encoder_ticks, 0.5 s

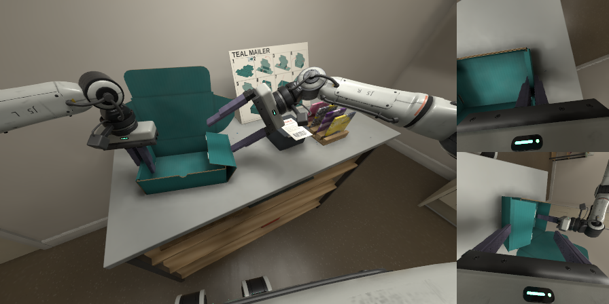R joints 86 51 -86 94 -43 55 -153, 493 -62 131, 1 85 -52, 1 52 85, 117. L joints 98 38 -99 94 -85 86 -125, 493 186 29, 1 1 -100, 0 100 1, 9. Torso joints 250. Base. Head -10 46. Camera 147 -14 421, 69 -12 -72, -17 -98 0
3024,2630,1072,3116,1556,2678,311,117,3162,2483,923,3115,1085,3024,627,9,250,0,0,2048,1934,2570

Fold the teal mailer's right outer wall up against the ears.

2958,2637,1077,3116,1564,2646,249,56,3160,2476,924,3115,1091,3021,630,1,249,0,0,2048,1936,2570
